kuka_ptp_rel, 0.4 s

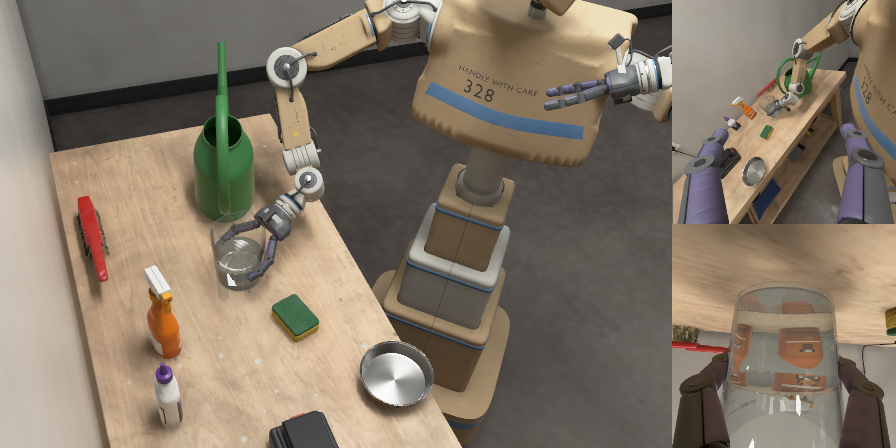R joints 63 49 -117 88 24 -60 13, 545 -440 946, 82 -36 -44, 40 92 -1, 100, tips 0 -61 148, 0 56 148. L joints 93 48 -26 140 -68 26 -164, 261 82 1381, 18 -87 -47, -93 0 -37, 126, tips 0 75 146, 0 -74 147. Torso joints 623. Camera 1405 29 2075, -67 -20 -71, -37 93 9

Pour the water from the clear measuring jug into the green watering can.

R: PTP_REL {A1 -0.50, A2 -0.01, A3 -1.69, A4 -1.84, A5 2.17, A6 4.20, A7 -1.10}
R: GRIP(85.3)
R: SET_thumb({thumb_x 0.0, thumb_y -12.9, thumb_z 0.0})
R: SET_index({index_x 0.0, index_y 24.0, index_z 7.0})
L: PTP_REL {A1 -0.02, A2 -0.05, A3 -0.07, A4 -0.10, A5 -0.04, A6 -0.04, A7 -0.11}
